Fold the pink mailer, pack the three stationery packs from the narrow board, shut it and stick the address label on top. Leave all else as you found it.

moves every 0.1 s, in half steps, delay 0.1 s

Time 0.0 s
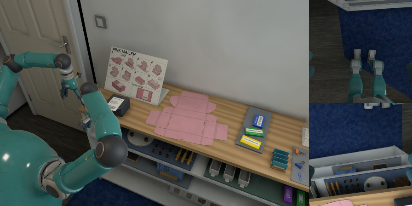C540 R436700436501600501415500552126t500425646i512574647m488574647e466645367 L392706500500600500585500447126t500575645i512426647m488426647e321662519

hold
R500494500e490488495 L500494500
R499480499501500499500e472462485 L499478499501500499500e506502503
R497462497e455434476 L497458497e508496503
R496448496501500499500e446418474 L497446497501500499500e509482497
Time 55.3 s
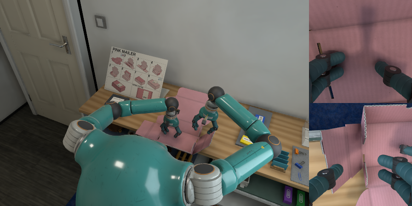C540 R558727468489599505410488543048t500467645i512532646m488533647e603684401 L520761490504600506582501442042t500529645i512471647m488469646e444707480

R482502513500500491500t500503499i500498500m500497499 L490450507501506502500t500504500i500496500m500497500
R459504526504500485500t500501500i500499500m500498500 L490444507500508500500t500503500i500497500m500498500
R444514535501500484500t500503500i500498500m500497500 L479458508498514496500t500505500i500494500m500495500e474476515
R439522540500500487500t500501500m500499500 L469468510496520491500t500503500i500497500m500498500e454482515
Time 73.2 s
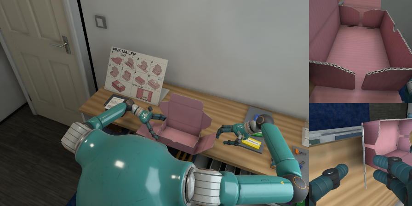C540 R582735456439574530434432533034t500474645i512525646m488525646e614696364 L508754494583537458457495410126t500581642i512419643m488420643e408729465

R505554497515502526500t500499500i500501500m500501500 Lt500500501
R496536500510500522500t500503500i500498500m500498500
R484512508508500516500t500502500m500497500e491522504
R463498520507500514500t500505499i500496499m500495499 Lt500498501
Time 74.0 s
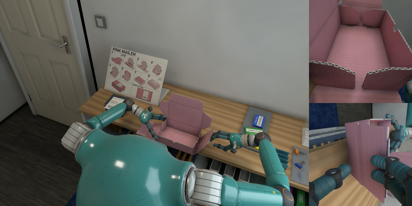C540 R572744461422549539457413522027t500478645i512522646m488522646e608712364 L508754494583537458457495410126t500582641i512420643m488420643e408729465

R459498521t500514495
R477500513t500493503i500504502m500504502 Lt500498501
R493502503
Rm500508503 Lt500497501
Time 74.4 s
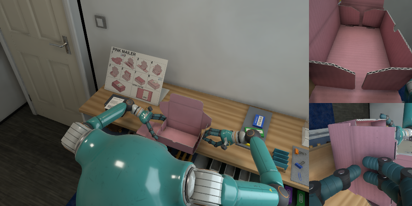C540 R564743465421547539458412522004t500490641i512512644m488512644e606714368 L508754495583537458457495410126t500582642i512420643m488420643e408729465

Rm500504501
R500500500
R496500502
R485504511497498495500 Lt500499501
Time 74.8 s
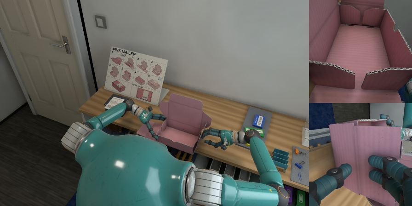C540 R563744465421547540458412522023t500479646i512519647m488519647e606715368 L508754494583537458457495410126t500581642i512420643m488420643e408729465

R472510520494498487500e501486530
R465516523495498489500e497492532
R466522518497500493500m500501500e494502525 Li500501500
R476524511495500489500
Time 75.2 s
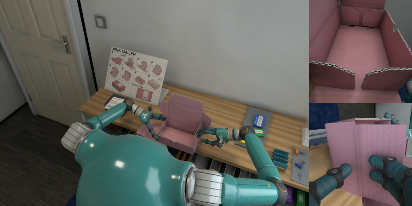C540 R559745469424553537452415523023t500479646i512519647m488519647e606713372 L508754495583537458457495410126t500581642i512420643m488420643e408729465

R486520507492500482500m500501500
R489516505485500474500 Lt500499500
R492512502483500468500m500499500
R494508501483500464500i500498499 Li500502501
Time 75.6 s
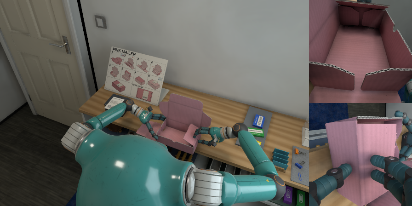C540 R555749471429561535445421527026t500479646i512522647m488522647e606711377 L508754494583537458457495410126t500581642i512419642m488420643e407729465

R492510502483500464500m500498500
R493510503481500465500i500497499 Li500502502
R493510503482498466500i500498500
R493510503484498466500
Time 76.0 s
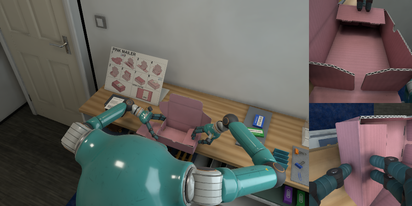C540 R554751471449582525426443537025t500479646i512520646m488521647e606703386 L508754494583537458457495410126t500581642i512419642m488420643e407729465

R494514501483500464500t500499500i500499501m500499500 Lt500500501
R494518501481500465500i500499500
R495520503481500465500t500498500i500500501m500501500 Lt500500501
R495520503481500465500 Lt500499500i500503501
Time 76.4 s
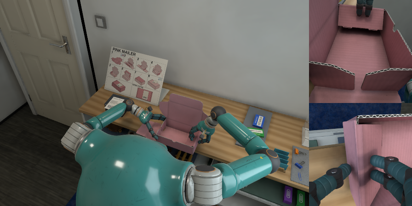C540 R553752472468593516416464541025t500479646i512521647m488521647e603697397 L508754495583537458457495410126t500582642i512418643m488420643e407729465

R496522502483500464500
R496524502484500466500i500500499m500499500e459484554
R498524501486500469500t500501499i500498499m500499500
R500514500491500480500t500507498i500493498m500495499 Li500501500
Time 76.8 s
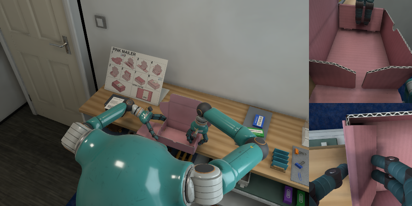C540 R552757472495600502410495544029t500477646i512522647m488522647e595694409 L508754494583537458457495410126t500581642i512421644m488420643e408729465

R504508498t500514495i500489497m500490497
R504504498499500498500t500520492i500484495m500485495
R504502498499500498500t500521491i500483494m500484494 Li500499500
R504502498t500520491i500483494m500484494
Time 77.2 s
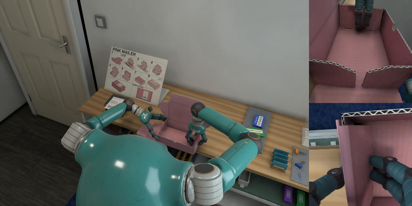C540 R552759472504600498410505544020t500482644i512518646m488519646e592693412 L508754494583537458457495410126t500581642i512421643m488420643e408729465

R505502497i500483494
R507500497501500502500t500519492 Lt500500499
R507498497502500504500t500518492i500485494
Ri500486495m500488496 Li500501500
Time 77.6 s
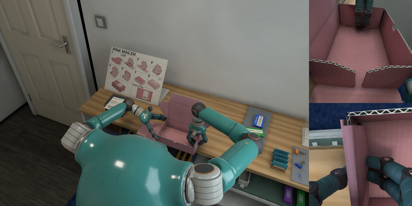C540 R554759471504600498410505544009t500487643i512513645m488513644e593693411 L508754494583537458457495410126t500581642i512419643m488420643e408729465

Rt500513495i500487496m500489497 Lt500500501
Ri500487495 Lt500500501
Rt500514494i500486495m500488496 Li500503501m500503501
Rt500515493i500485494m500488495 Lt500496501i500505502m500506502
Lt500497501m500505502
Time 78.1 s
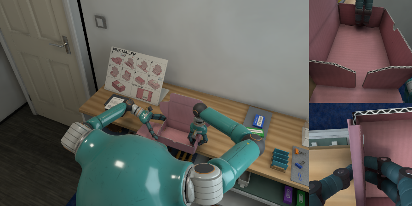C540 R554759471503600498410504544004t500490643i512511645m488511644e594693411 L508754494583537458457495410126t500582641i512420643m488420643e408729465

Li500503502
R500504500 Lt500497502i500504502m500503502
R500512500501500502500 Lt500496502
R500518500502500504500 Lt500497502i500503502
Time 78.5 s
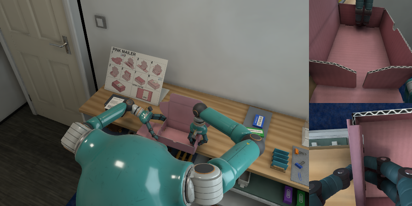C540 R554759471503600498410504544004t500489643i512510645m488511645e593693411 L508754495583537458457495410126t500581642i512422644m488423645e408729465

R501524497503500505500
R501526497 Lm500502501
Rt500517492m500488495 Lt500499501i500502501
R501522497498500501500 Lt500499500i500501501m500501501
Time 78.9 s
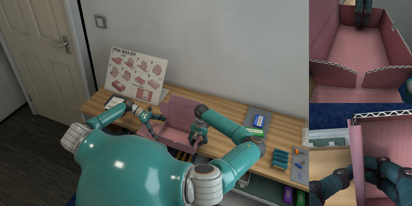C540 R554760471500600500410500544003t500489643i512510644m488510644e594694409 L508754494583537458457495410126t500580643i512423645m488424645e408729465

Lt500500499
Li500501500
hold
Lt500501500m500501500
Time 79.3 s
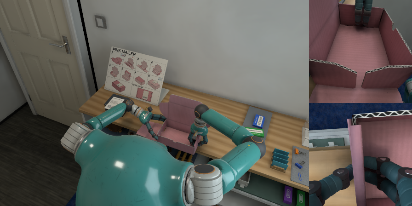C540 R554760471500600500410500544003t500489643i512510644m488510644e594695409 L508754494583537458457495410126t500580642i512422645m488423645e408729465

R500516500
R500506500
R500502500t500509496i500493497m500494498 Li500497498m500496497
R500502500t500500499i500499500m500499500 Li500496498m500495497
Rt500499500i500501500m500501500 Lm500496498
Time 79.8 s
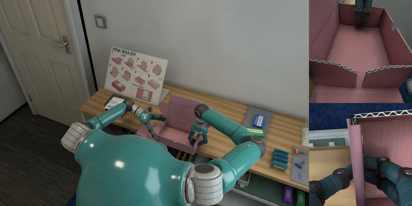C540 R554760471500600500410500544004t500489643i512510645m488510644e594695409 L508754494583537458457495410126t500581642i512422644m488423645e408729465

Rt500498500i500502500m500503500 Li500499500m500499500
Rt500498500i500503500m500503500
Rt500498500 Lm500501500
Ri500502500
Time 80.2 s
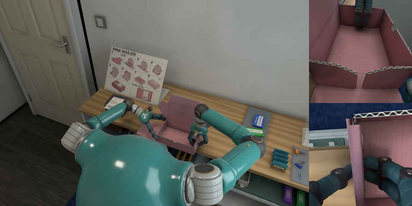C540 R554760471500600500410500544009t500486643i512512645m488513644e594695409 L508754494583537458457495410126t500582642i512419643m488419643e408729465

Rt500499500i500503500m500501500
Rt500497501i500504501m500503501
Rt500496502i500505502m500505502
R499500503499500498500t500492502i500507501m500508502
R495498504497498495500
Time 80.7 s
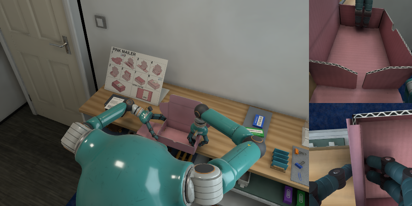C540 R554760471500600500410500544017t500483644i512517646m488516645e594694409 L508754494583537458457495410126t500581642i512419643m488420643e408729465

R493498508497498493500t500492500i500507500m500507500 L491502504498498501500
R491498509497498495500t500495500m500505500 L476502511498496501500
R492504506498498496500t500496500i500505500m500505500 L461500516498494501500t500498501i500503501
R495512504 L450500517498494501500t500494503i500507503m500503502
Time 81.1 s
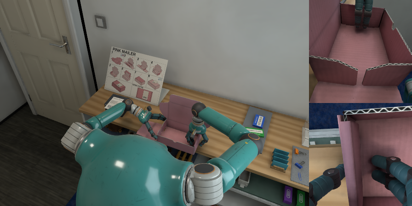C540 R553759473504600498410505543033t500474645i512524646m488524646e592694412 L506754496583537459458494409126t500581642i512419643m488420643e406729464

R496518502t500497500i500503500m500503500 L433498512499494503500t500495503i500506503
R498522501 L410496502500492504500m500503502
R499520498 L400494489503490505500t500498501i500503501m500504502
L397496478503488505500t500498501i500504501m500504502
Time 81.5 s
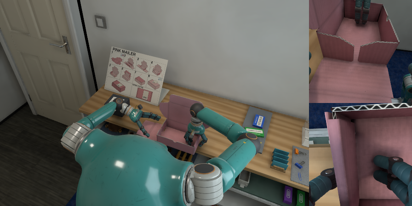C540 R552761473505600498410505543037t500472645i512526646m488526646e590695413 L494753498584538463462493408126t500577644i512425646m488422644e395727461

Ri500505502m500505502 L408498468500486504500t500497501i500506501m500504502e405476443
Ri500506503m500506503 L420502456496482506500t500496500i500505500m500504501e408476435
Ri500507503m500507503 L433508447492480506500i500504500m500506501e421482426
Rm500508503 L444516447491480504500t500496500i500504500m500505500e435484427
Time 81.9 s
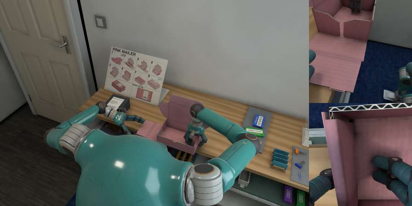C540 R552762474504600499410504542037t500471645i512524645m488524645e591695413 L471753492586543474474492404126t500573646i512431647m488427646e375722448

Ri500508503m500509503 L461522463496482500500t500496500i500504500m500505500
Ri500508503m500509503 L479534483503486496500t500496500i500504500m500504500
Ri500509503 L494546501511488490500t500491500i500504500m500504500
Ri500509504m500510504 L501562506518488487500t500497500i500504500m500504500
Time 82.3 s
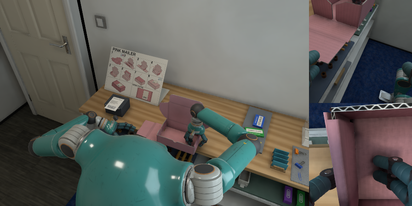C540 R552761474504600499410504543037t500471645i512525645m488525645e591695413 L462758484589543484488490401116t500568646i512436647m488434647e365721434

Ri500510504m500510504 L506568508516490488500t500491500i500504500m500509500
Rm500511503 L512562507i500504500m500504500
Ri500511503m500511503 L523542502t500493500i500504500m500504500
Rm500512503 L537516494t500500499i500504500m500504500
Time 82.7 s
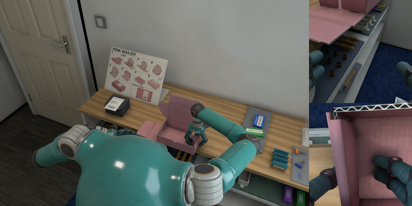C540 R552761473504600499410504543038t500471645i512526647m488526647e591695413 L463771485593537494494500400100t500558646i512441647m488441647e370731427

Ri500511503 L540498490503500501500t500501500i500504500
Ri500512503m500513503 L529486495505504502500t500499500i500504500m500504500
L515478504512508503500t500497500i500504500m500504500
Ri500512502m500513502 L508468507521514503500t500496500i500504500m500504500
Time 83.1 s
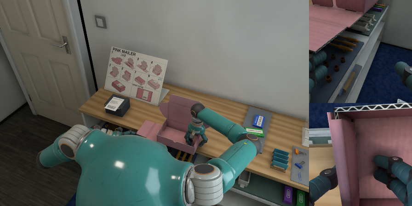C540 R552761473504600499410504543039t500471645i512526647m488526647e591695413 L470772483592538494493502400095t500557646i512446647m488445647e373733428

Ri500513502m500514502 L504464509529520504500t500497500i500504500m500504500
L501466513531522505500t500497500i500504500m500504500
Rm500514502 L501472515530522503500t500497500i500504500m500504500
L499478516529522502500t500497500i500504500m500504500
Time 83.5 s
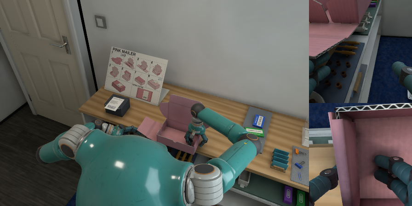C540 R552761473504600499410504543039t500471645i512527647m488527647e591695413 L471765484590542490480520404087t500553646i512450647m488449647e371730433

Ri500513502m500514502 L499478516529522502500t500497500i500504500m500504500
L501480517529522502500t500496500i500503500m500504500
L505480515529522502500t500496500i500504500m500505500
L507482514528522502500t500496500m500505500
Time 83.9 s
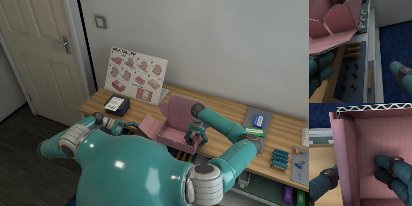C540 R552761473504600499410504543040t500471645i512528646m488527646e591695413 L471761487587546486465540415078t500550646i512456647m488454647e372728438

Rm500514502 L510482513527524501500t500497500i500504500m500505500
L512484512527526501500t500497500m500504500
L512486512527526501500t500496500i500504500m500505500
L514486511527524501500t500495500
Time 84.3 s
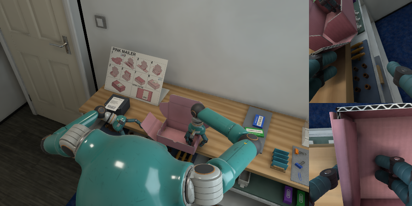C540 R552761473504600499410504543040t500471645i512528646m488528646e591695413 L473757489584551481451556433069t500546646i512460647m488459647e375726444

L515486513528524498500t500495500i500505500m500505500
Rm500514503 L515484513526524494500t500495500
L515486513524524491500t500495500i500505500m500505500
Ri500513503 L516488510525524488500t500495500
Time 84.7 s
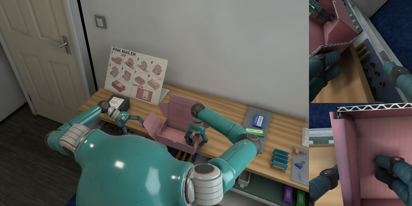C540 R552761473504600499410504543040t500471645i512528646m488528646e591695413 L475753492581554477442568455059t500540646i512465647m488464647e378725449

L513490509525524486500t500495500i500503500m500504500
L511492508523522483500t500495500
L511492510522522481500t500495500i500503500m500504500
L513492509522524481500t500497499i500503499m500503499
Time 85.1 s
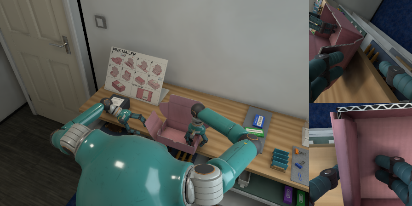C540 R553761473504600499410504543041t500471645i512528646m488528646e591695413 L478751493582550472444580479048t500534646i512469647m488468647e383727452

L515492508522524481500t500491498i500508498m500508498
L515492508520522482500t500483496i500514497m500514497
L519490507521522484500t500484496m500513497
L523490507519520484500t500481494i500515496m500516496
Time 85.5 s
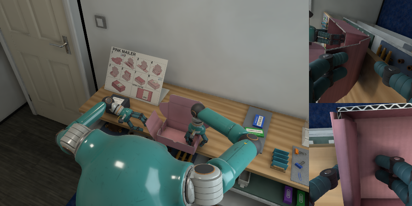C540 R553761473504600499410504543041t500471645i512528647m488528647e591695413 L481749494583543466454589502030t500524644i512478645m488476645e388729454

L529488504515516489500t500491497i500508498m500509498
L531486501510508498500t500510504i500491503m500493503
L535486495506502504500t500512506i500490504m500490504
L543484489504500509500m500489505e511488519
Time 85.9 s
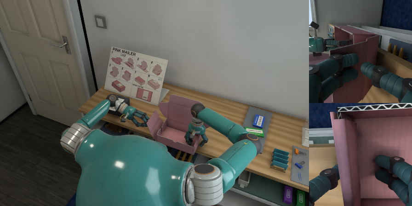C540 R553761473504600499410504543041t500471645i512528647m488528647e591695413 L486746495583541461463591516003t500509639i512490642m488490642e394730458

L537488489504500509500i500496502m500493503
L520494495503500505500i500498501
Li500500501
Li500501500
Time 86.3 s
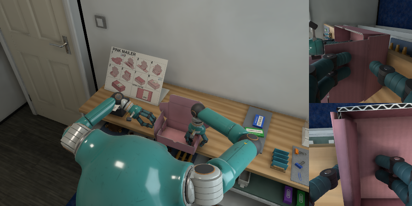C540 R553761473504600499410504543041t500471645i512528647m488528647e591695413 L494743492580547462458588520025t500521645i512479647m488478647e396728461

Lm500498500
L511504506502500504500m500499500
L530508508504500509500
L544514508505500511500
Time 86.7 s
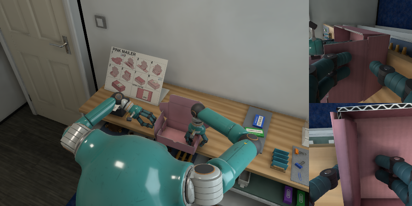C540 R553761473504600499410504543041t500471645i512528647m488528647e591695413 L494743492579548462457588520025t500521645i512480647m488478647e396728461

L545520506503500507500m500501500
L537522505503500507500
L529524506506500513500
L523522507509500520500
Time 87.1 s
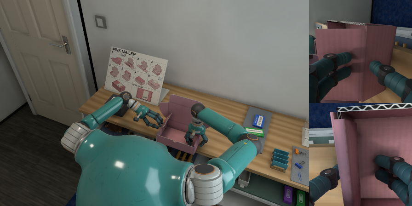C540 R553761473504600499410504543040t500471645i512528647m488528647e591695413 L503746493576554464452584523025t500521645i512480647m488479647e403727465

L517516508514498529500
L510512507516498534500m500501500
L506510504517500536500
L507510501515500537500m500502499
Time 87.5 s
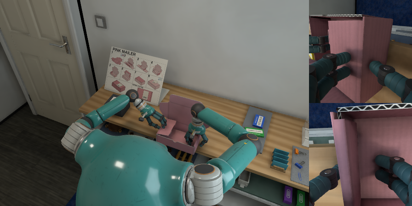C540 R553761473504600499410504543041t500471645i512528647m488528647e591695413 L506749494567567469440574529026t500521645i512479647m488478647e407722470

Ri500513502 L507510501515500537500i500502499
L509510500517500536500
L506512499517500536500
L506516499517498536500t500501500i500501500
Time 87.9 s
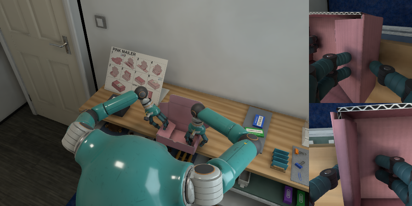C540 R553761473504600499410504543041t500471645i512528647m488528647e591695413 L507751494547585477423552537025t500521645i512479646m488479646e414715476

L506518499517498536500
L504522500517500536500t500502500i500499501m500499500
L504524500515500537500t500501500m500499501
L504526500515500537500
